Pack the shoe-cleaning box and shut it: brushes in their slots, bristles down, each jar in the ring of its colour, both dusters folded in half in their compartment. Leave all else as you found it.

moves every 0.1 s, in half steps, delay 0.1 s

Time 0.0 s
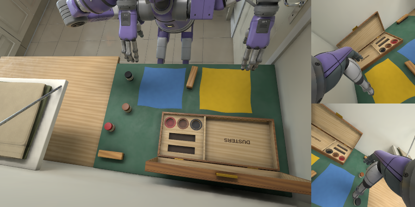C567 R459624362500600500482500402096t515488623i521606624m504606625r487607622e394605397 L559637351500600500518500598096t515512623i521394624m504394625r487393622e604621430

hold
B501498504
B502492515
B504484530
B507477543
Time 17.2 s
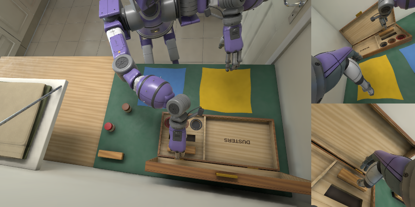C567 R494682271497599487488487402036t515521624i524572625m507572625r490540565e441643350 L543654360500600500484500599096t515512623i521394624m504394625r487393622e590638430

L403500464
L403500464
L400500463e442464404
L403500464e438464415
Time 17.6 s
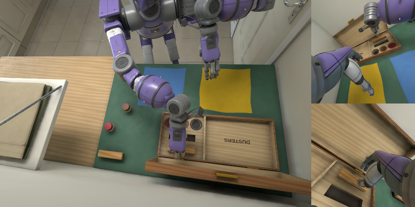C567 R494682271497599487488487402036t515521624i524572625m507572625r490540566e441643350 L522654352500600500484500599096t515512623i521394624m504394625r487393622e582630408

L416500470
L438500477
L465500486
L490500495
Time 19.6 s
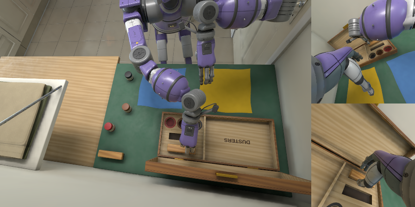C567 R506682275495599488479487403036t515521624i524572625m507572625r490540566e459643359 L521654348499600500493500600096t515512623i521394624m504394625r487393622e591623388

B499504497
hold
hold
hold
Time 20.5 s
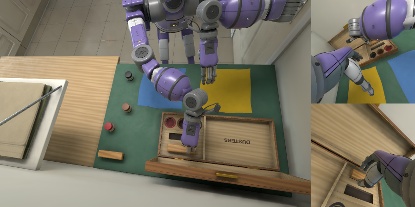C567 R506682276495599488478487403036t515521624i524572625m507572625r490540566e461643360 L522654348500600500494500600096t515512623i521394624m504394625r487393622e593624388

R413502512
R399502515497496499500
R395500516
R394500515500496500500
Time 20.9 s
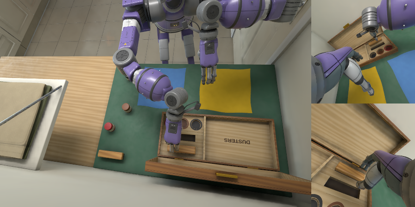C567 R487682278496599486480485403049t515515624i524579625m507579625r490540566e440643359 L522654348499600500494500600096t515512623i521394624m504394625r487393622e593624388

R394500508500496500500
R392502503500496500500
R393502496500496500500
R392502487
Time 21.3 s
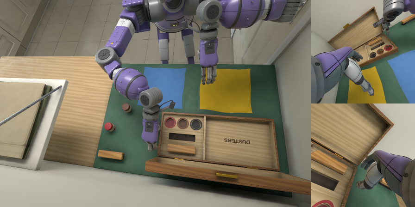C567 R464682279496599485483485403049t515515624i524579625m507579625r490540566e419644364 L522654348499600500494500600096t515512623i521394624m504394625r487393622e593624388

R398502479499498498500
R396502475497496499500
R395500471
R399500470498498501500
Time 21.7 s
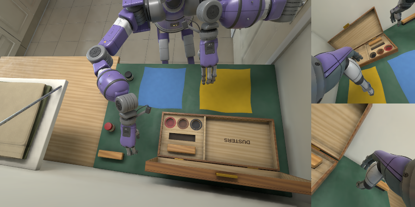C567 R441682275497599484485484402049t515515624i524579625m507579625r490540566e407645370 L522654348499600500494500600096t515512623i521394624m504394625r487393622e593624388

R401500469498496501500
R398504468
R404514472
R417526478498498501500
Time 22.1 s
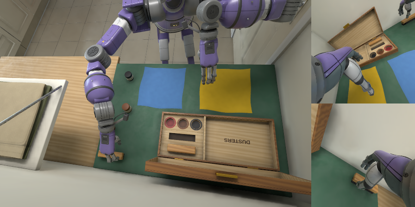C567 R420683267498599483487483402049t515515624i524579625m507579625r490540566e404646372 L522654348500600500494500600096t515512623i521394624m504394625r487393622e593624388

R435536486
R454536492
R477524496
R493508498
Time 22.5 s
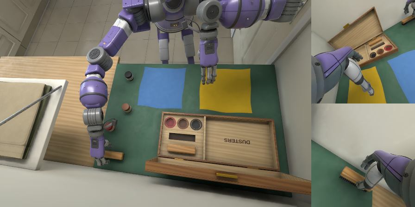C567 R407690265498598483488483402049t515515624i524579625m507579625r490540566e404650371 L522654348500600500494500600096t515512623i521394624m504394625r487393622e593624388

hold
hold
R501516502
R499532503
R498538501
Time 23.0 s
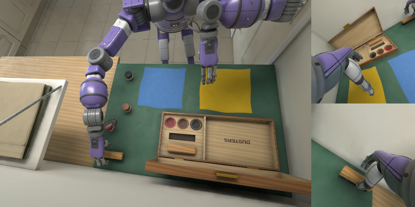C567 R407691265497598483488482402049t515515624i524579625m507579625r490540566e404651371 L522654348500600500494500600096t515512623i521394624m504394625r487393622e593623388

R500532500499498498500
R503520501
R500504500500500500500
R500500500
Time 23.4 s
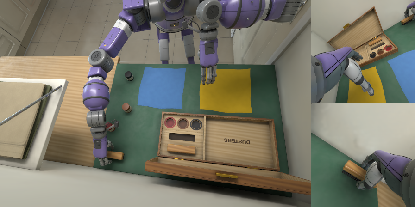C567 R407698265498598483488482402049t515515624i524579625m507579625r490540566e404654372 L522654348500600500494500600096t515512623i521394624m504394625r487393622e593624388

Rt500504500i500497500m500497500
Rt500509500i500492500m500492500
Rt500512500i500488500m500488500
Rt500503500i500499500m500498500
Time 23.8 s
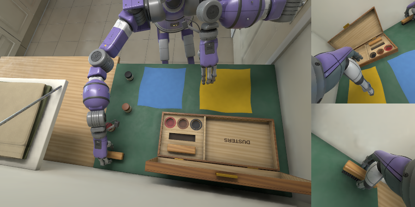C567 R407698265498598483488483402043t515518624i524576625m507576625r490540566e404654372 L522654348500600500494500600096t515512623i521394624m504394625r487393622e593623388

Rt501510498i499496499m500496498r500500498
Rt502519495i499492498m499493497r500500497
Rt502524493i499487497m499488496
Rr500500497
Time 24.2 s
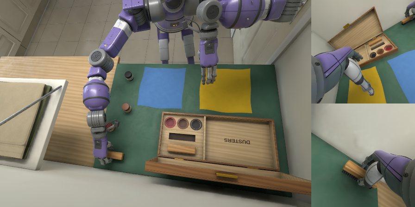C567 R407698265498598483488483402030t515526624i523571625m506571624r490540564e404654372 L522654348500600500494500600096t515512623i521394624m504394625r487393622e593624388

Rt502522493i499487497m500488496r500500497
Rt502523493
Rm500489497r500500497
R500496500
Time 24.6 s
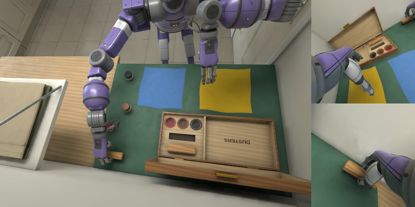C567 R407698265498598483488483402029t515526624i524570625m507570624r490540561e404654372 L522654348500600500494500600096t515512623i521394624m504394625r487393622e593623388

R500472500
R503444501i498489497r500501498
R519422504
R538420511
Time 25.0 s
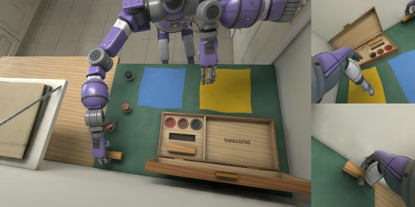C567 R407692265498598483488483402029t515526624i524569625m507570625r490540558e404651372 L522654348500600500494500600096t515512623i521394624m504394625r487393622e593624388

R567442517r500501499
R587474525502500499500
R598492527
R598498527r500501499
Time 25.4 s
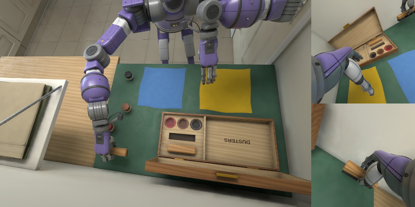C567 R420680269498599483488483402029t515526624i523569625m507569625r490542557e402646372 L522654348500600500494500600096t515512623i521394624m504394625r487393622e593624388

R603500529
R601498528502500499500
R602498527
R602500525
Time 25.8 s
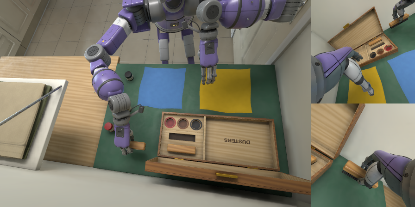C567 R442680275498599483488483402029t515526624i523569625m507569625r490543556e405645371 L522654348500600500494500600096t515512623i521394624m504394625r487393622e593624388

R601500524
R602500521
R603500518502500499500
R604500516
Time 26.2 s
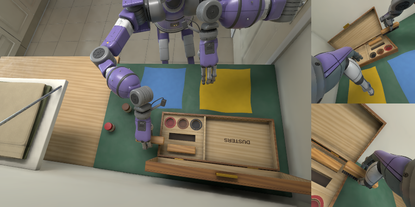C567 R463680281498599484488484402029t515526624i523569625m507569625r490543556e413644366 L522654348500600500494500600096t515512623i521394624m504394625r487393622e593623388

R605500511502498499500
R600504509
R591516508
R573532506
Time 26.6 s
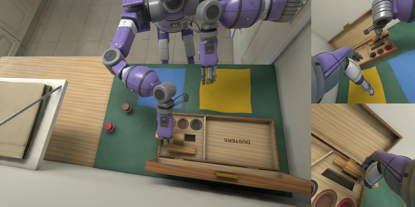C567 R486680284499599485489485402029t515526624i523569625m507569625r490543556e428644361 L522654348500600500494500600096t515512623i521394624m504394625r487393622e593623388

R544546504
R515548501
R502528499500500500500
R500510500
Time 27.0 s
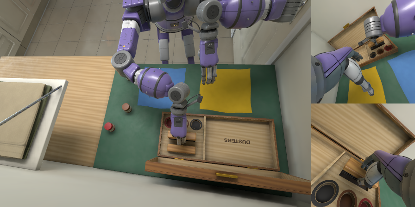C567 R496689285499599485488485402029t515526624i523569625m507569625r490543556e436648359 L522654348500600500494500600096t515512623i521394624m504394625r487393622e593623388

hold
hold
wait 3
R500502500503502501500
R502504499
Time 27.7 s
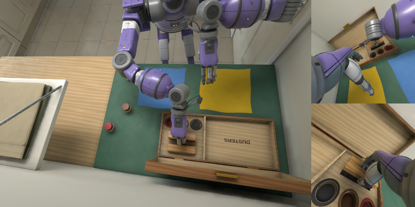C567 R496690285499599485489485402029t515526624i523569625m507569625r490543556e437648359 L522654348500600500494500600096t515512623i521394624m504394625r487393622e593624388

R502506499
R500510500501500502500
R500510500
R500510500
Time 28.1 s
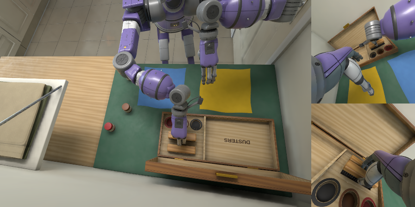C567 R496692285497599486488486402029t515526624i523569625m507569625r490543556e438649359 L522654348500600500494500600096t515512623i521394624m504394625r487393622e593624388

R500510500
R500510500
R500510500
R501510502
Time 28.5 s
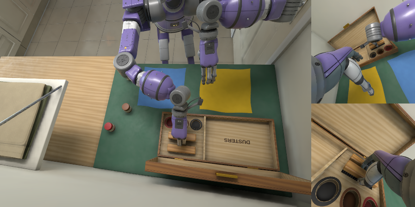C567 R496694285497599486488486402029t515526624i523569625m507569625r490543556e438650359 L522654348500600500494500600096t515512623i521394624m504394625r487393622e593624388

R501510502
R500506500
hold
hold
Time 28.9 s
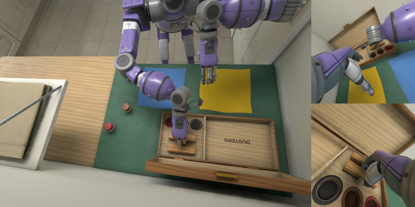C567 R496696285497599486488486402029t515526624i523569625m507569625r490543556e438651359 L522654348500600500494500600096t515512623i521394624m504394625r487393622e593624388

Rt501518495i499492498m499492498
Rt500506499i500497500m500497500
Rt500499500i500501500m500501500
Rt500499500i500501500
Rt500499500i500502500m500502500
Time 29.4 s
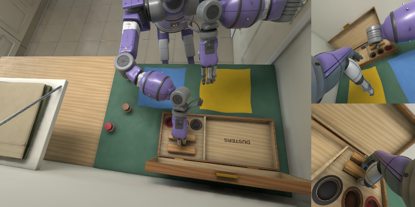C567 R496696285497599486488486402031t515524624i524570625m507570625r490543556e438651359 L522654348500600500494500600096t515512623i521394624m504394625r487393622e593624388

Rt500499500
R500496500m500501500
R500472500
R496448501t500497500i500502500m500502500r500499502
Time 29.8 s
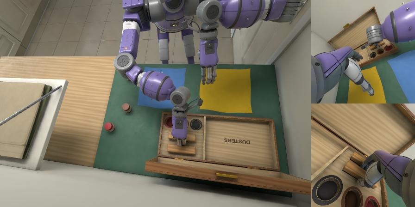C567 R496695285497599486488486402034t514523624i524572625m507572625r490543556e438650359 L522654348500600500494500600096t515512623i521394624m504394625r487393622e593624388

R477434513502500499500t500491500i500508500m500508500r500499505
R454438526t500488500i500511500m500511500r500499505
R428460540504500499500r500499505
R410488551506500500500r500499505
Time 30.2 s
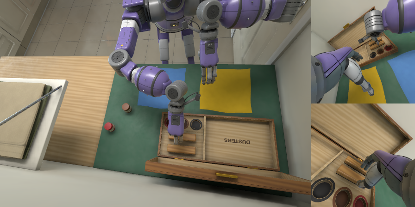C567 R492683288498599487488487402049t514515624i524579625m507579625r490542560e432644360 L522654348499600500494500600096t515512623i521394624m504394625r487393622e593624388

R403502554508500499500r500499505
R402502557508500499500
R404502556508500499500
R400504557508500499500
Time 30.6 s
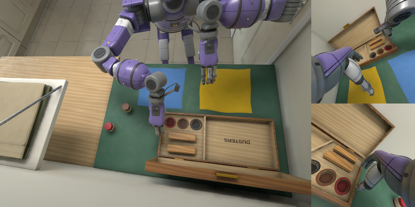C567 R472681299498600491488491401058t514510624i524583625m507583625r490540565e411644367 L522654348499600500494500600096t515512623i521394624m504394625r487393622e593624388

R404504556e415498564
R401504555506500498500
R403502554508500499500
R405504555508500499500
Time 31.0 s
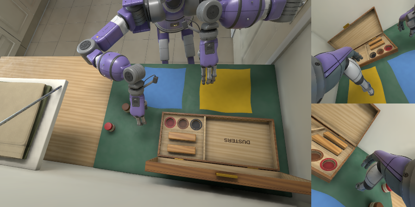C567 R450682311499600495488495401058t514510624i524583625m507583625r490540566e392644381 L522654348499600500494500600096t515512623i521394624m504394625r487393622e593624388

R409506554506500500500
R414512550506500500500
R430522540
R449528528502500499500
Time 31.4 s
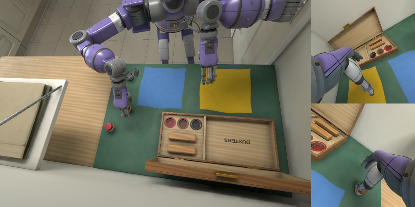C567 R431683322500600499488499401058t514510624i524583625m507583625r490540566e378646398 L522654348499600500494500600096t515512623i521394624m504394625r487393622e593624388

R473518514
hold
hold
hold
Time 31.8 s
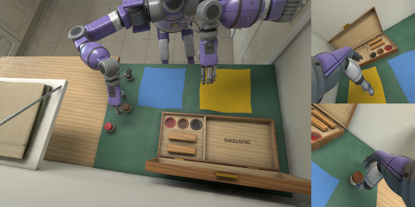C567 R424687326500600500488500401058t514510624i524583625m507583625r490540566e375647406 L522654348499600500494500600096t515512623i521394624m504394625r487393622e593624388

R498516501
R498534501
R498538501
R500532500
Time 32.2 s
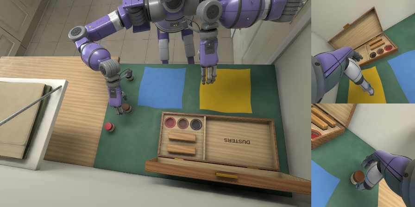C567 R423690326500600500488500401058t514510624i524583625m507583625r490540566e375648406 L522654348500600500494500600096t515512623i521394624m504394625r487393622e593624388

R500518500
hold
R500500500
Rt501504500i500497500m500497500
Rt501509500i500491500m500492500
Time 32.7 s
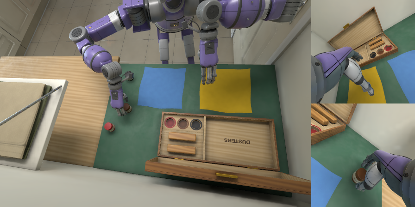C567 R423695326500600500488500401058t514510624i524583625m507583625r490540566e374649406 L522654348500600500494500600096t515512623i521394624m504394625r487393622e593624388

Rt500513500i500488500m500488500
Rt500511500i500489500m500489500
Rt500505500i500498500m500498500
Rt501513497i499495499m499495498r500500497
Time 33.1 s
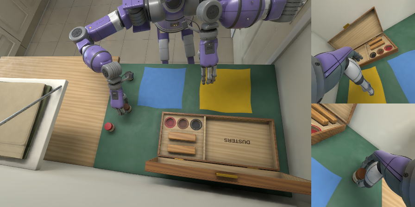C567 R423695326500600500488500401037t515521624i524572625m507573625r490540566e374649406 L522654348500600500494500600096t515512623i521394624m504394625r487393622e593624388

Rt502523494i499491498m499491497
Rt502523493i499489497m499489496r500500497
Rt502523494i499486497m500487496r500500497
hold
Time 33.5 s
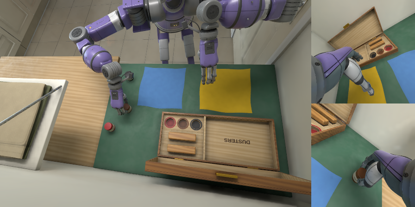C567 R423695326500600500488500401033t515524624i524572625m506572625r490540563e374649406 L522654348500600500494500600096t515512623i521394624m504394625r487393622e593624388

Rm500487496r500500497
Rt502524493r500500497
hold
R500496500r500501497
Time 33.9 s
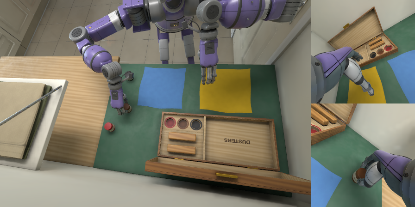C567 R423695326500600500488500401033t515523624i524571625m506571625r490541559e374649406 L522654348500600500494500600096t515512623i521394624m504394625r487393622e593624388

R500474500
R502446499
R517426494t501524493r500501499e509474479
R536420488
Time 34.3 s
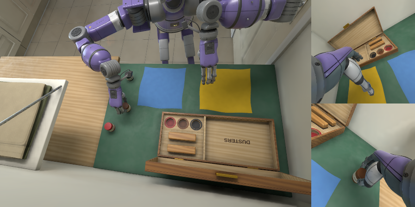C567 R423689326500600500488500401033t515523624i524571625m506571625r490541557e375648406 L522654348500600500494500600096t515512623i521394624m504394625r487393622e593624388

R562440478
R583472471
R594492466
R599496467
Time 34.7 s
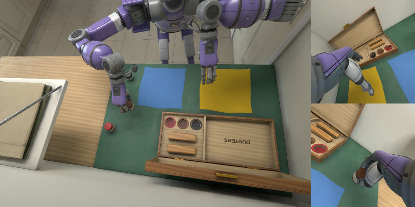C567 R436677322500600500488500401033t515523624i524571625m506571625r490542556e381643394 L522654348500600500494500600096t515512623i521394624m504394625r487393622e593623388

R599500467e566484426
R600500466
R597498467
R597498467
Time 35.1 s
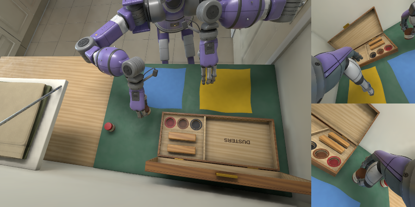C567 R457677315500600500488500401033t515523624i524571625m506571625r490542556e396641378 L522654348500600500494500600096t515512623i521394624m504394625r487393622e593624388

R599500467
R599500467
R597500467
R595502468
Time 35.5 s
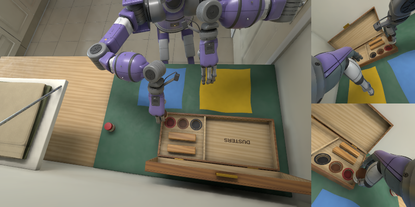C567 R478677308500600500488500401033t515523624i524571625m506571625r490542556e414639366 L522654348500600500494500600096t515512623i521394624m504394625r487393622e593624388

R583516471
R568534476
R539546485
R515546494
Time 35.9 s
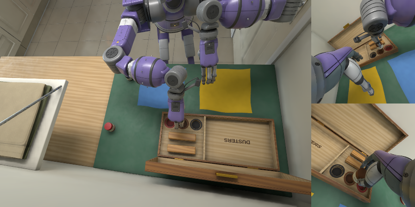C567 R496680302500600501488500401033t515523624i524571625m506571625r490542556e432640361 L522654348500600500494500600096t515512623i521394624m504394625r487393622e593624388

R502528499
R501510502
hold
hold
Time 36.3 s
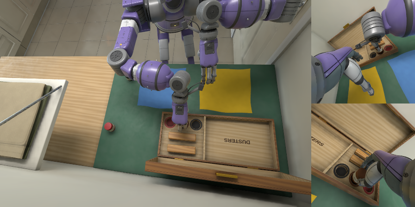C567 R498687302500600500488500401033t515523624i524571625m506571625r490542556e433644360 L522654348500600500494500600096t515512623i521394624m504394625r487393622e593624388

R498500501
R500504500
R500508500501500502500
R500510500
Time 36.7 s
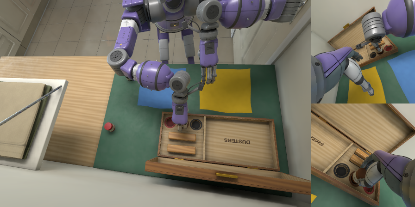C567 R498687302500600500488500401033t515523624i524571625m506571625r490542556e433644360 L522654348500600500494500600096t515512623i521394624m504394625r487393622e593624388

R500510500
R500510500
R500510500
R500512500t503525493i498487497m500489497r500501500
